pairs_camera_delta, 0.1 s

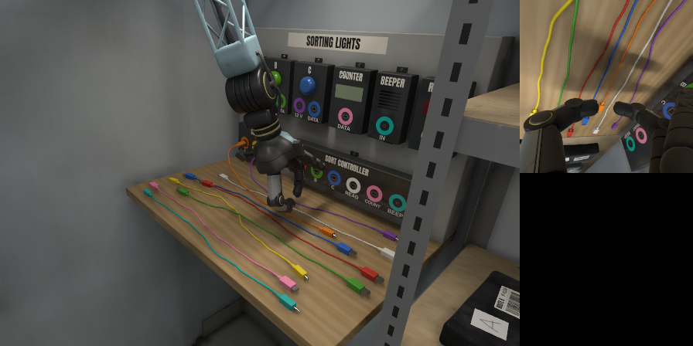R 82 64 799, 36 83 43, 44 -55 71, 22, tips 0 -24 158, 30 122 159, 0 21 160, -30 125 157. Camera 447, 3 -92 -40

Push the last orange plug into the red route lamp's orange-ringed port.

position x=+39 y=+20 z=-14 rotation rx=-4.2 ry=+8.3 rz=+3.2 thumb thumb_x=+0 thumb_y=+0 thumb_z=+0 index index_x=+0 index_y=+4 index_z=-4 middle middle_x=+0 middle_y=+0 middle_z=+0 ring ring_x=+0 ring_y=-1 ring_z=+0
